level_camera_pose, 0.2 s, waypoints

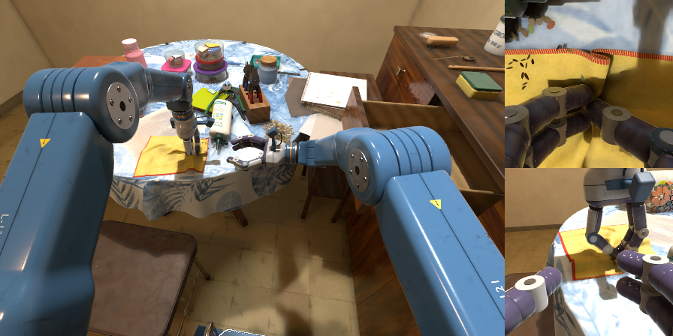R -52 482 495, -97 14 18, 18 0 98, 42, tips 0 -30 145, 12 29 147, -12 29 147. L -195 545 568, 0 100 4, 0 4 -100, 0, tips 0 5 143, 12 -6 145, -12 -6 145. Head 9 47. Camera 1320, 0 74 67, 100 0 0
R487620374403514518518500598042t500500500i500500500m500500500 L451636392500600504500504400000t500500500i500500500m500500500 E500500

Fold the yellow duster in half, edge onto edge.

R487621374403514518518500598042t500500501 L451637392500600504500504400000t500491496i500507497m500507497 E499500
